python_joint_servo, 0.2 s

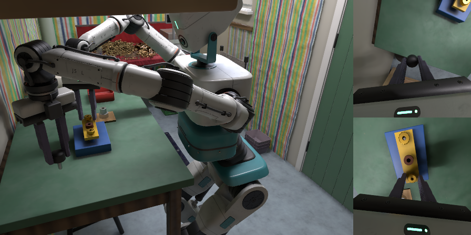R joints 134 11 -130 80 -41 77 151, 493 -80 81, 0 0 -100, 97 -24 0, 38. L joints 125 28 -115 58 119 -100 -31, 559 261 145, 0 0 -100, -83 -55 0, 35. Torso joints 213. Base. Camera 429 913 561, -25 -85 -46, -96 27 1
right.servo_j([2.342, 0.193, -2.264, 1.388, -0.714, 1.343, 2.627])
right.gripper.move(0.038)
left.servo_j([2.174, 0.494, -2.005, 1.009, 2.082, -1.750, -0.541])
left.gripper.move(0.035)
torso.move(0.213)
base.move(0.000, 0.000, 0.000)

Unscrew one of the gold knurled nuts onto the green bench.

right.servo_j([2.322, 0.209, -2.229, 1.387, -0.749, 1.360, 2.475])
right.gripper.move(0.015)
left.servo_j([2.174, 0.493, -2.005, 1.008, 2.082, -1.752, -0.542])
left.gripper.move(0.024)
